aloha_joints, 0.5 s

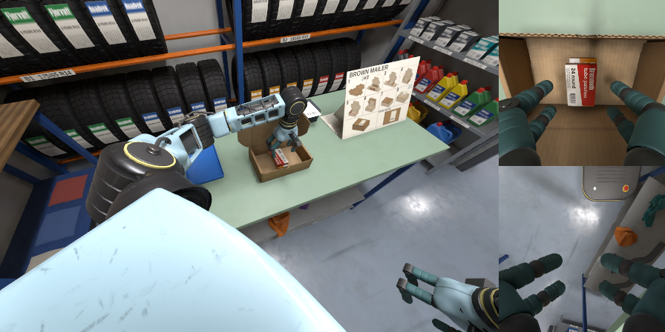R joints 41 67 -47 136 75 -99 -29, 340 -228 1029, 1 1 -100, -1 100 1, 39, tips 19 -28 112, 19 27 112, -19 27 112, -19 -28 112. L joints 45 44 -43 91 58 -100 6, 510 280 971, 1 0 -100, -91 41 -1, 69, tips 18 42 130, 19 -43 131, -19 -42 131, -19 42 131. Torso joints 800. Base. Head 46 55. Camera 104 52 1490, 40 41 -82, 72 -70 0
[0.779, 0.766, -0.755, 1.580, 1.015, -1.741, 0.107, 0.62, 0.018, 0.042, 0.130, 0.019, -0.043, 0.131, -0.019, -0.042, 0.131, -0.019, 0.042, 0.131, 0.717, 1.171, -0.829, 2.381, 1.307, -1.727, -0.513, 0.35, 0.019, -0.028, 0.112, 0.019, 0.027, 0.112, -0.019, 0.027, 0.112, -0.019, -0.028, 0.112, 0.800, 0.000, 0.000, 0.000, 0.798, 0.959]

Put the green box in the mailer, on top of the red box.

[0.791, 0.767, -0.748, 1.592, 1.027, -1.768, 0.115, 0.62, 0.018, 0.043, 0.130, 0.019, -0.043, 0.131, -0.019, -0.042, 0.131, -0.019, 0.042, 0.131, 0.717, 1.171, -0.828, 2.381, 1.307, -1.726, -0.513, 0.35, 0.019, -0.028, 0.112, 0.019, 0.027, 0.112, -0.019, 0.028, 0.111, -0.019, -0.028, 0.112, 0.800, 0.000, 0.000, 0.000, 0.797, 0.959]
